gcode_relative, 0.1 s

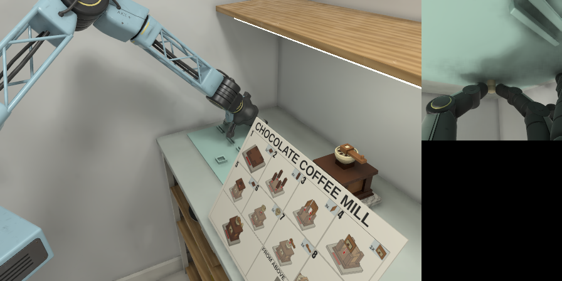R 968 -181 831, 68 -4 -73, 12 99 5, 12, tips 0 -19 175, 30 112 167, 0 16 177, -30 110 168. Base. Camera -17 -640 1438, 71 47 -52, 51 -85 -8

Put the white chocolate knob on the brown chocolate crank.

G91 G1 X0.0 Y0.1 Z0.5 A0.0 B0.0 C0.0 S0.0
M100 (index) 0.0 -2.2 1.6
M100 (ring) 0.0 -2.7 1.1
